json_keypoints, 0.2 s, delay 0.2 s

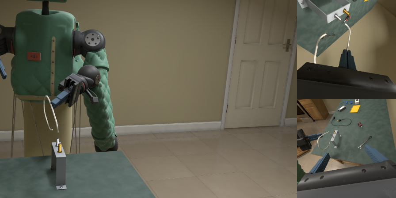R 795 -121 1150, 67 46 -58, 55 -84 -2, 110. L 864 113 1082, 78 -54 -31, 46 18 87, 1. Camera 2197 216 1459, -96 16 -25, 14 99 7
{"right": {"points": [714.8, -176.2, 1220.3, 759.8, -67.1, 1151.6, 831.0, -175.8, 1148.7]}, "left": {"points": [770.2, 177.7, 1118.5, 869.2, 115.0, 1090.7, 859.3, 111.1, 1072.3]}}

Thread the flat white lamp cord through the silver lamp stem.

{"right": {"points": [714.6, -176.3, 1220.3, 759.6, -67.3, 1151.6, 830.9, -176.0, 1148.8]}, "left": {"points": [770.4, 177.8, 1115.7, 869.2, 115.0, 1087.4, 859.9, 111.4, 1070.1]}}
